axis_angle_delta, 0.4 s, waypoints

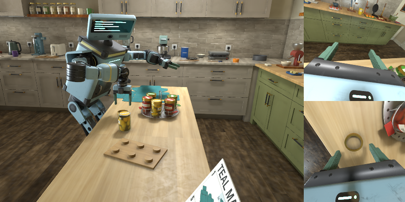R 359 -254 77, 0 1 -100, 98 19 0, 87. L 586 280 250, 96 2 -27, 2 -100 -1, 94. Base. Camera 1000 -1454 553, -32 89 -32, 94 35 1

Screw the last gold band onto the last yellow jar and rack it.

right position: -0.2 0.2 -5.9; rotation: 0.00 0.00 1.00 1.0
left position: 0.0 0.0 0.0; rotation: -0.01 -1.00 -0.09 0.1
base: 0.0 0.0 0.0
